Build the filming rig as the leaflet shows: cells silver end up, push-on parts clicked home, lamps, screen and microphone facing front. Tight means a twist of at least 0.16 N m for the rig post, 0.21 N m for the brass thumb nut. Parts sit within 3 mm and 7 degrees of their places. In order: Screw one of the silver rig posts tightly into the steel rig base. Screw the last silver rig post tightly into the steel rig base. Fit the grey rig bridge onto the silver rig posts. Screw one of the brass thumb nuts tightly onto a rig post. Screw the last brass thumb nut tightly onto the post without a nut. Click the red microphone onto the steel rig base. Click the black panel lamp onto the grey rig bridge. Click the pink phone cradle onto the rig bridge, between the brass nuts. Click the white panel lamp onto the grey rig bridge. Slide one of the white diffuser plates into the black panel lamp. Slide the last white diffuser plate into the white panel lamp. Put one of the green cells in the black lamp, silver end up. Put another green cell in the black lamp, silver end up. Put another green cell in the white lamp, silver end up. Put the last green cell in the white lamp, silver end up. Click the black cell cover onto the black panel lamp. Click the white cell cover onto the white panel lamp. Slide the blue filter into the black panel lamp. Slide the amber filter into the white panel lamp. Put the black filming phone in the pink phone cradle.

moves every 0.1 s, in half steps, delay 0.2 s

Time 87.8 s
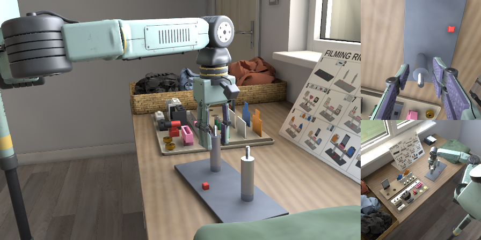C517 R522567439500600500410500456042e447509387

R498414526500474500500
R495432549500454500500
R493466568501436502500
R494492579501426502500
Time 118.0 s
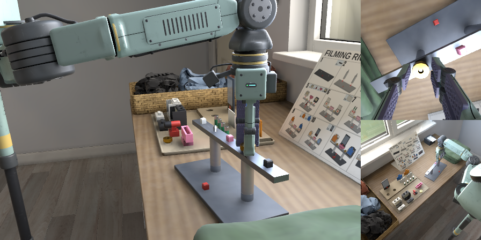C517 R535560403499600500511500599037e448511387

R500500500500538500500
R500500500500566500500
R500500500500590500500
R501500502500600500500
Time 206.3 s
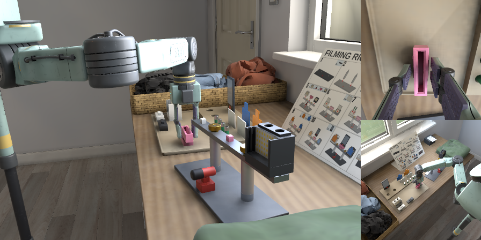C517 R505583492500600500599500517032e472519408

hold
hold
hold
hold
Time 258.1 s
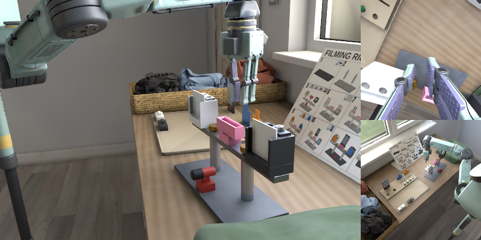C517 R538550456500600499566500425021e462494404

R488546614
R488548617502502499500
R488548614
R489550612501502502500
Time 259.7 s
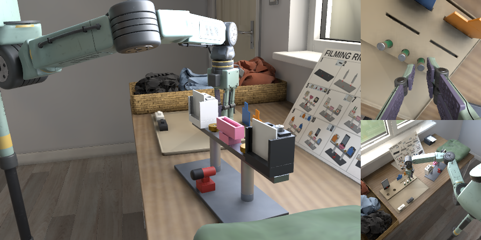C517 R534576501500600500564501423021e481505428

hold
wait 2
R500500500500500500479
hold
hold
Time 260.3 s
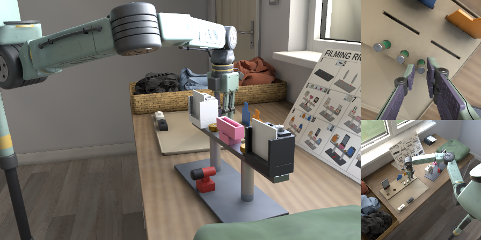C517 R534578501500600500564500423020e482506428

hold
hold
hold
hold
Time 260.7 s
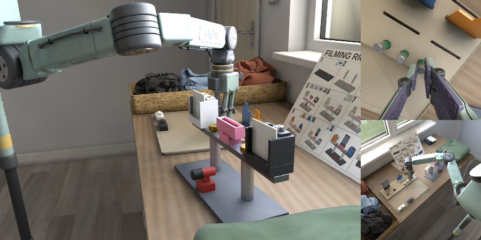C517 R534578501500600500564500423012e482506428

hold
hold
hold
R500490500
R500480500
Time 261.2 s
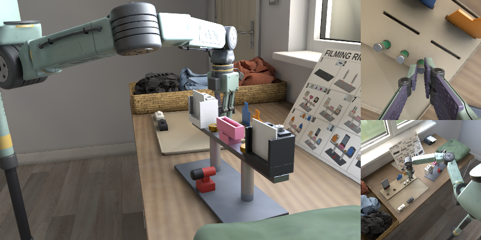C517 R534578501500600500564500423011e482506428

R501466497
R500456490
R503444462
R505438429500498500500
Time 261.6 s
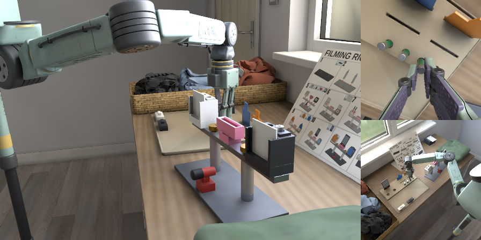C517 R534572501500600500564500423011e480502427

R509438402
R508444391
R509448385
R508450383
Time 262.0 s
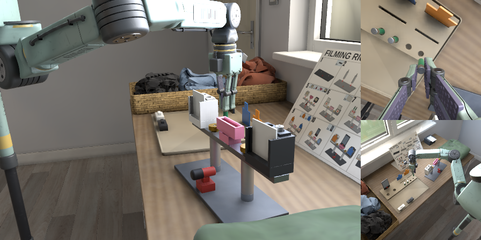C517 R535558481500600501564500423012e472496416

R509450382
R509450385
R509450385
R509450382497498499500
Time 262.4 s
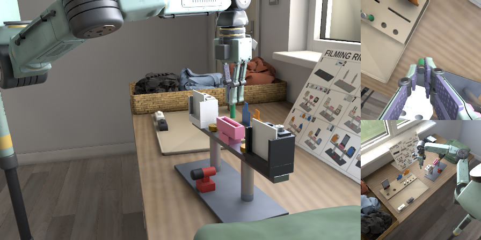C517 R537548459500600501564500423011e462493405

R510450380
R509450382
R509452385
R509450382
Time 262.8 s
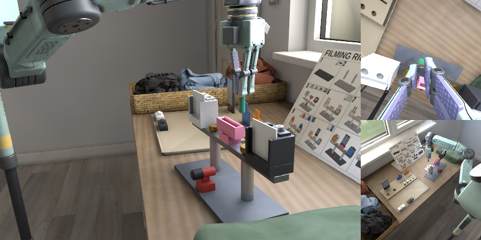C517 R539536431500600500565500424011e455490400

R509454382
R511458381
R509478392
R507500411
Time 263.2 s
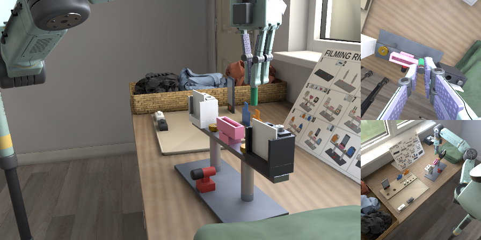C517 R541527408500600500565500424011e454489399

R506528445
R505544475
R501534494500498500500
R500512500
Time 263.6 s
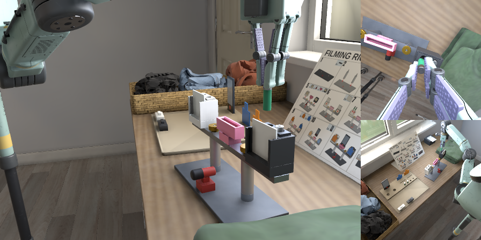C517 R542530392500600500565500424011e455492398

hold
hold
hold
hold
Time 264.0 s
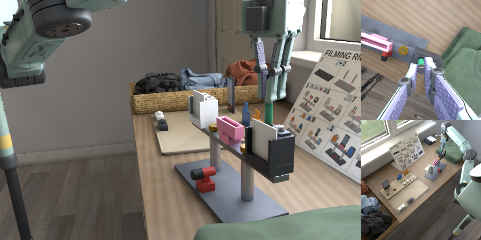C517 R542532392500600500565500424011e454493398

R500502500
R500506500499500498500
R500508500
R498508501
R500510500
R500512500
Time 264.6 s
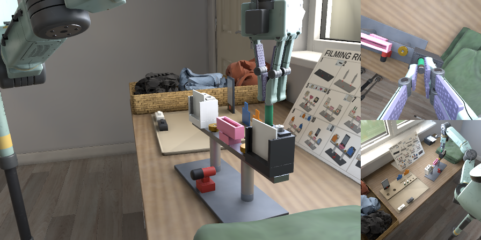C517 R542533392501600500566499425011e453493397

R500512500
R500512500
R500510500
R500510500
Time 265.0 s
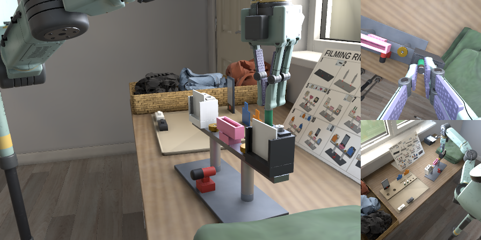C517 R542536392501600500566499424011e453494396

R500510500
R503512501
R503512501
R501510502
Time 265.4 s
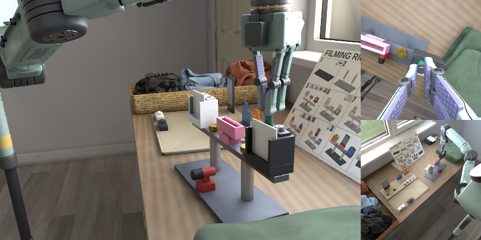C517 R542538392501600500565499424011e453496395

R501510502
R500512500
R500512500
R501512502
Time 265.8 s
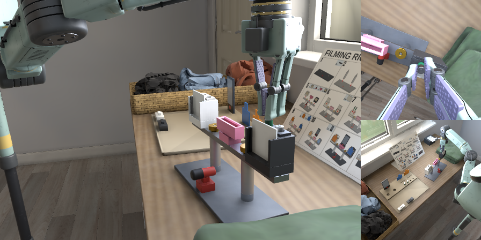C517 R542541392501600500565499424011e453496395

R501512502
R501512502
R500508500
hold
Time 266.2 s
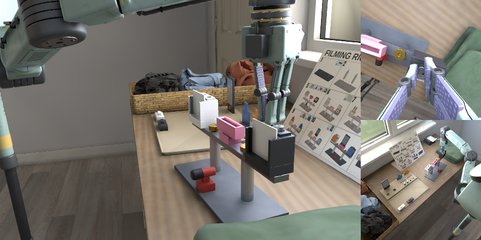C517 R542543392501600500565499424011e453498394

hold
R501502502500500500510
R501502502500500500507
hold
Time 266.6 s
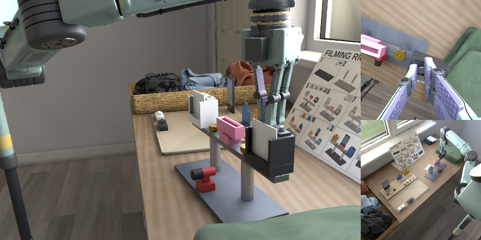C517 R542543392501600500566499424013e453498394

hold
R500488500
R500464500
R497452521
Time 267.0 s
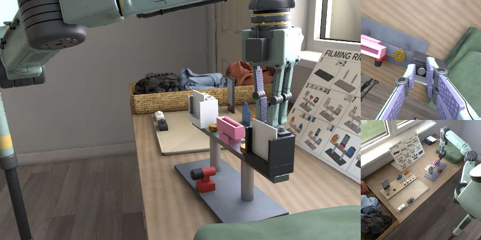C517 R542542392501600500566499424019e453498394

R495458557
R493480589
R490504613
R489522619501502502500
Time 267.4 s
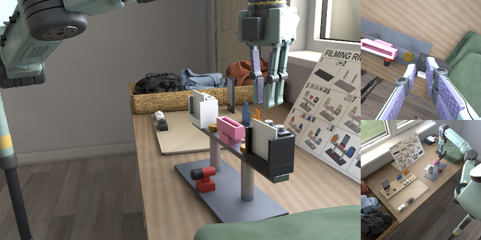C517 R541535403501600500566499425019e453493396

R489530626
R490534623
R490536623
R488536622
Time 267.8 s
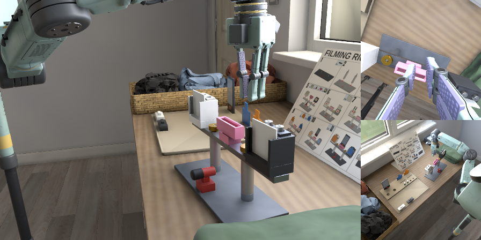C517 R539541429501600499565499424019e455493398

R490536620
R488538622501502502500
R488540622
R490542620
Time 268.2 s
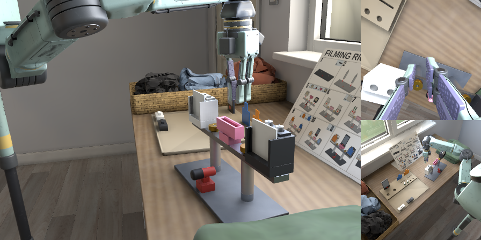C517 R537548456500600499564499424019e462494405

R491542618
R491542618
R489542616
R489546619
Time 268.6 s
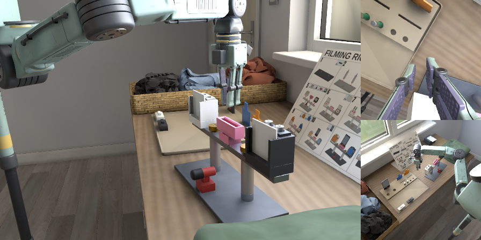C517 R534558481500600499564500423019e472496416

R490550613502502499500
R493552599
R493548572
R497534541
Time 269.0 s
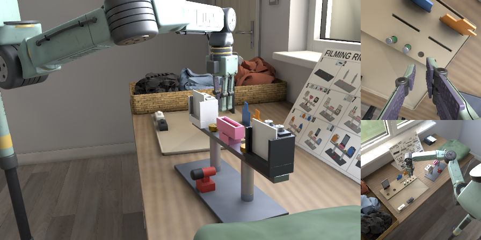C517 R532568506500600500564500423019e482501431

R500516514
hold
hold
hold
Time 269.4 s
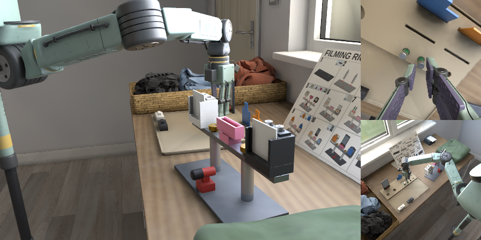C517 R532573511500600500564500423019e484503435

R497510499
R497520499
R500524500
R502520499
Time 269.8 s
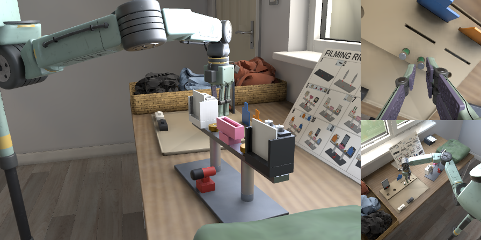C517 R532575511500600500564500423019e484504434

R500512500
hold
hold
R500500500
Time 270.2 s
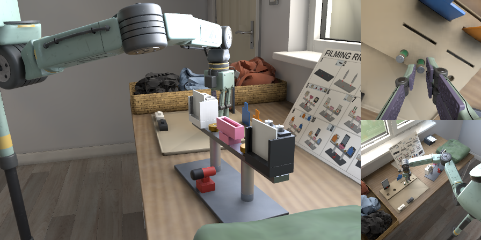C517 R532578511500600500564500423019e484506434

R500500500500500500481
hold
hold
hold
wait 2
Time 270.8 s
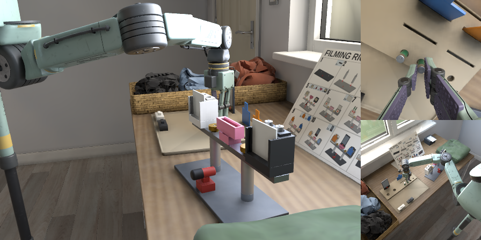C517 R532578511500600500564500423012e484506434

hold
hold
R500490500
R500480500
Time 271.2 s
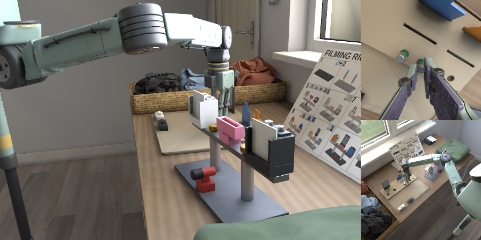C517 R532578511500600500564500423011e484506434

R499466498
R499454491
R494430470
R489414445500498500500
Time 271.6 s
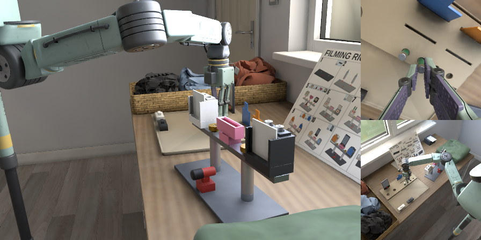C517 R532573511500600500564500423011e483502434

R484406426
R483406418499496503500
R482408413e459484440
R481408411e461492442
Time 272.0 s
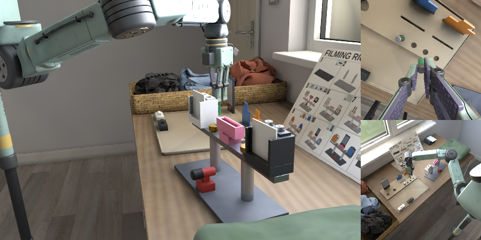C517 R529552496501600500565500424011e475493422

R483412410498498501500
R483414410498496501500
R480428407498496501500
R480448403
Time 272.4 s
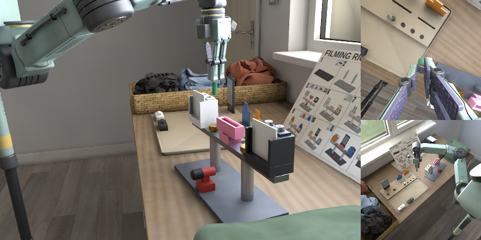C517 R525534479501600500566500425011e465489410

R479476398498498501500
R480502407498496501500
R488530436
R495544472
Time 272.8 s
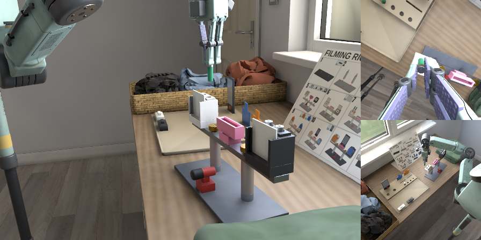C517 R520525458501600500568499426011e453488399

R498532494
hold
R500500500
hold
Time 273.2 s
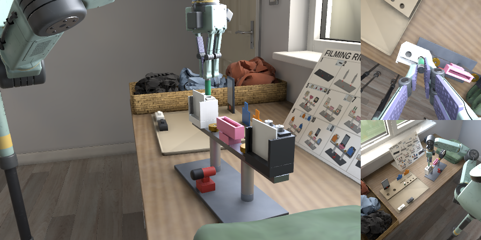C517 R519532452500600499568499427011e451491396

hold
R500502500
R500506500
R500510500502500499500
R500510500
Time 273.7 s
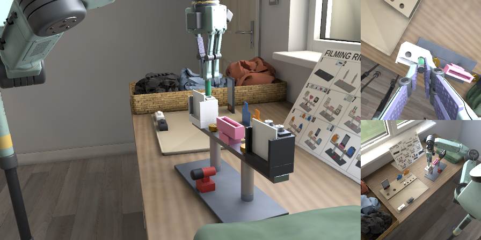C517 R519533452500600499568499427011e451491396

R500510500
R500510500
R500512500
R500512500
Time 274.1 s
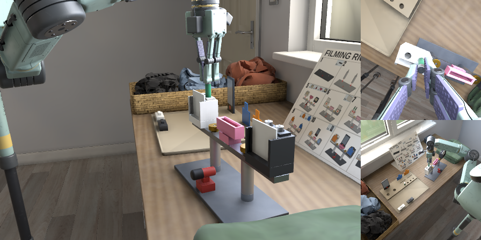C517 R519535452501600500568500427011e451493395

R500510500
R501510502
R503512501
R502512499
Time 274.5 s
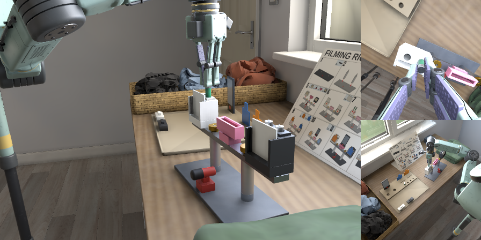C517 R519537452501600500568500427011e451494395

R500510500
R500510500
R501512502
R501512502
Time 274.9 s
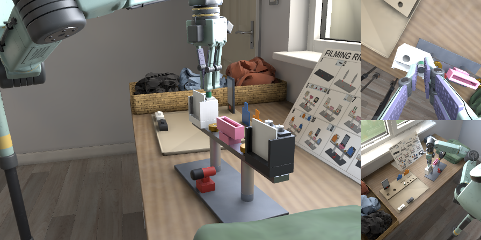C517 R520540452501600500568500427011e451495395

R500512500
R500510500
R502512499
R502510499
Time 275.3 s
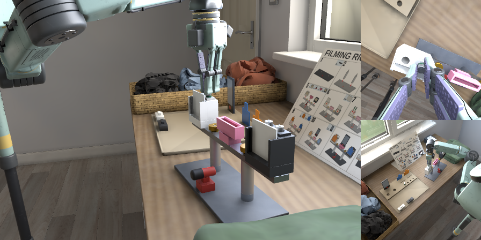C517 R519542452501600500568500427011e452496394

R500506500
hold
hold
R500502500500500500510
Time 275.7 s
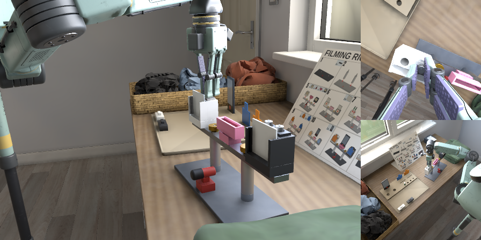C517 R520543452501600500568500427011e452497394

R502502499500500500509
hold
hold
hold
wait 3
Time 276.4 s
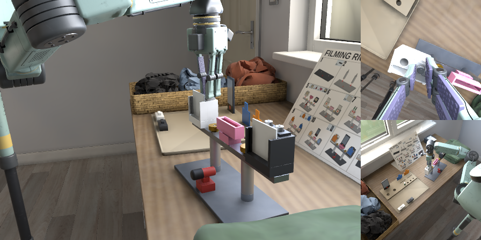C517 R520544452501600500568500427020e452497394

R499488503
R499466503
R504454519
R508458550500502500500
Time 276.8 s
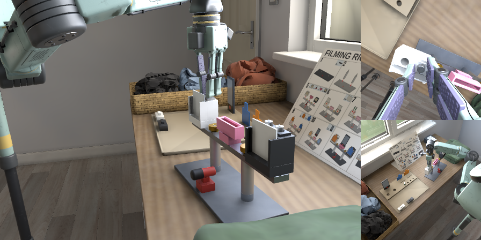C517 R520540453501600500568500427020e452495395

R513480583
R517502607500502500500
R518528616500502500500
R518548611500504500500
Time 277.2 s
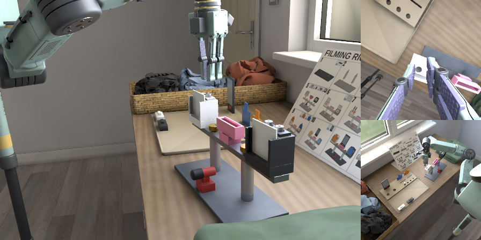C517 R522535468500600500567500426020e460491404

R515562604
R514570602502502499500
R516570598502502499500
R516570598502504499500
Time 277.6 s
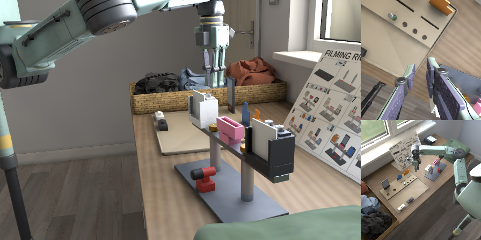C517 R526548492500600500566500425020e473494419

R515574596
R514578595502502499500
R512574579
R510562554502502499500
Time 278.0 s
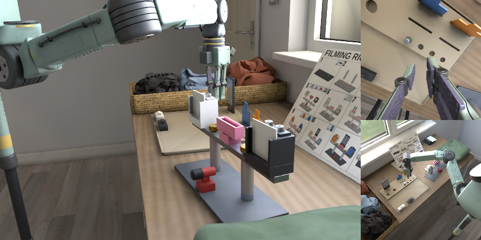C517 R529564513499600500564500423020e483502435

R506542530
R503520512
hold
hold
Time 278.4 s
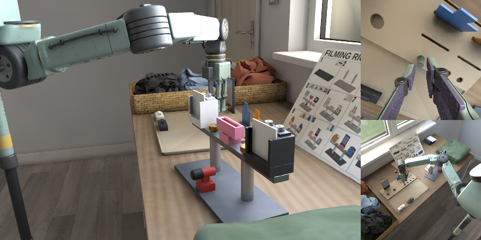C517 R530573521500600500564500423020e487507442

R499510498
R500520500
R500524500
R500520500
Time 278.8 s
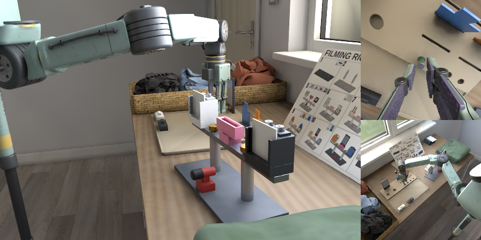C517 R530575521500600500564500423020e487508441

R499512498
R500506500
hold
R500500500
